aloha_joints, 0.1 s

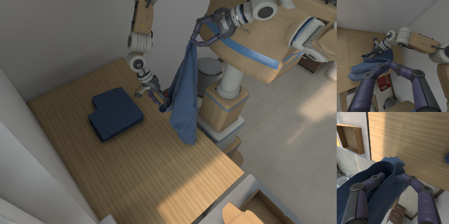R joints 95 7 -129 68 -34 41 -114, 416 -59 338, -24 42 -88, 12 -88 -45, 36, tips 0 -26 146, 0 27 147. L joints 136 22 -88 133 -53 -4 -56, 325 -16 671, 47 -61 -64, -21 -78 59, 0, tips 0 1 141, 0 -9 148. Torso joints 762. Base. Camera 833 445 1157, -40 -44 -80, -78 63 4
[2.382, 0.385, -1.542, 2.322, -0.922, -0.073, -0.980, 0.00, 0.000, 0.001, 0.141, 0.000, -0.009, 0.148, 1.665, 0.116, -2.255, 1.184, -0.591, 0.709, -1.991, 0.29, 0.000, -0.026, 0.146, 0.000, 0.027, 0.147, 0.762, 0.000, 0.000, 0.000]

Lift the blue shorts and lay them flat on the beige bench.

[2.383, 0.385, -1.541, 2.322, -0.922, -0.071, -0.980, 0.00, 0.000, -0.021, 0.126, 0.000, 0.037, 0.110, 1.665, 0.115, -2.256, 1.182, -0.591, 0.710, -1.992, 0.16, 0.000, -0.021, 0.145, 0.000, 0.019, 0.145, 0.763, 0.000, 0.000, 0.000]
